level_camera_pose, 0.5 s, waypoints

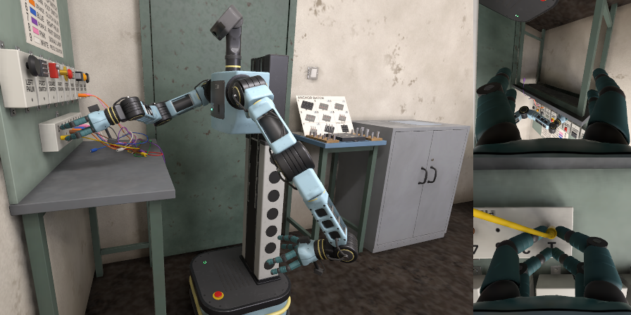R -554 142 882, -88 34 -32, 34 0 -94, 8, tips 19 -13 129, 19 11 129, -19 5 128, -19 -5 128. L 152 527 806, -83 39 41, -39 12 -91, 112, tips 19 66 131, 19 -66 131, -19 -66 131, -19 66 131. Base. Camera 1101, 1 24 97, 100 -2 0
R362536470412534468534500406008t500500500i500500500m500500500r500500500 L538632451417539541461512409112t500500500i500500500m500500500r500500500 B500500500

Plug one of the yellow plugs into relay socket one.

R359536470411534468534500406000t499521490i500467479m500471479r500529479
